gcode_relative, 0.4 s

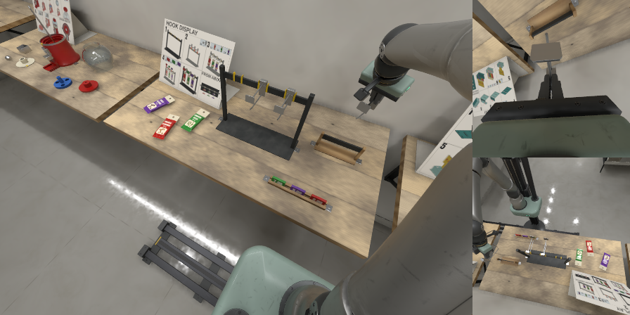R 638 57 286, 46 -17 -87, 36 93 0, 3. Base. Camera -5 185 693, 49 28 -83, 49 -87 0

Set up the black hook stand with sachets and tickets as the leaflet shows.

G91 G1 X11.1 Y17.2 Z61.0 A0.1 B0.3 C-6.7 S0.1
